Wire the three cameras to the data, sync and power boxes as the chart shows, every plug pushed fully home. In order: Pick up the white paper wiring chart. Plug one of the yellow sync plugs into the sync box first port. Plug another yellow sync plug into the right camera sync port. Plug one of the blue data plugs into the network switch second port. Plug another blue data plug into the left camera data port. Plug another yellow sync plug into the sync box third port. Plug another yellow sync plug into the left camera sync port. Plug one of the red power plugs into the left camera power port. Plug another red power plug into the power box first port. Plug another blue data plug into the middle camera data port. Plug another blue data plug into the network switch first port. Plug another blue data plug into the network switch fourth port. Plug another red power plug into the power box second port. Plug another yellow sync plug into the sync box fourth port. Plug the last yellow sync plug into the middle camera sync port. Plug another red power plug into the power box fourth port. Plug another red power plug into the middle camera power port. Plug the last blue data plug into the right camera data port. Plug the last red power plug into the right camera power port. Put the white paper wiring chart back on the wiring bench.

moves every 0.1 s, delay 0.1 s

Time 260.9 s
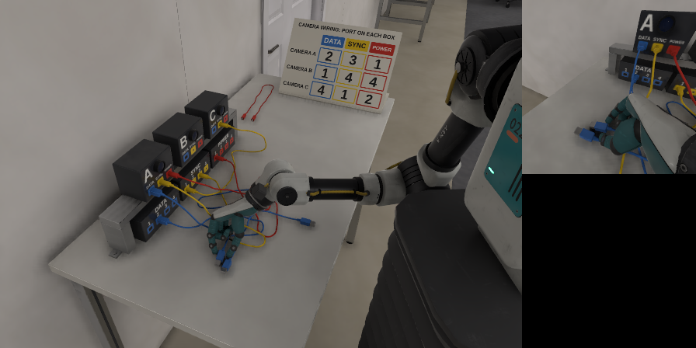C538 R479674404484583447404500529011t515529624i515564626m506544574r490540566l479539560e594631414

R501500497
R501500497
R501500497t500506500i500494500
hold
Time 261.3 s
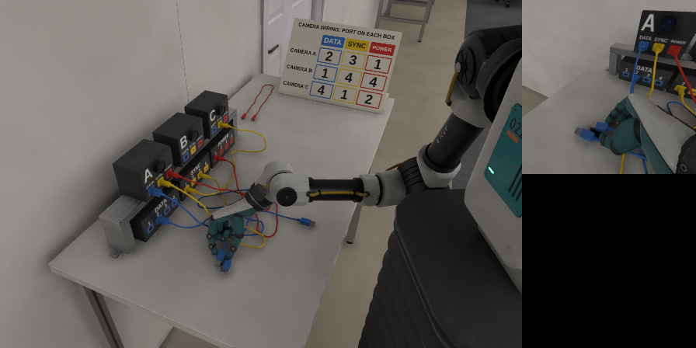C538 R479674404484583447404500529010t515529624i515564626m506544574r490540566l479539560e594631414

Rt500506500i501493500
Rt500503500i501495500
Rt501508498i502490497m500500499r500500499l500500499
Rt501517494i503482493m500500497r500500497l500500497
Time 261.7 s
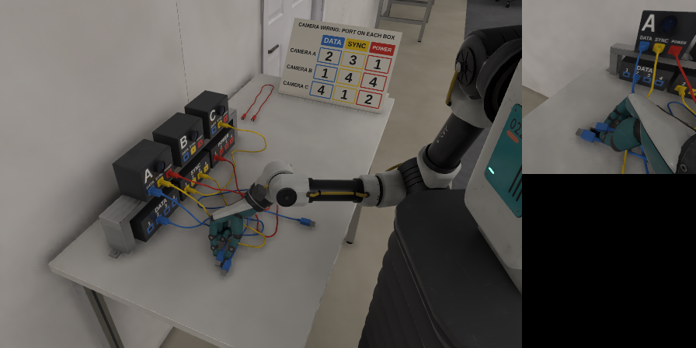C538 R479674404484583447404500529004t515533625i516558626m506544574r490540565l479539559e593631413

Rt502523491i504477490l501500497
Rt501520493i503481492m500500497r500500497
Rt501514496i502487496m500500497r500500497l501501498
Rt501511497i502489497m500500497l501500498
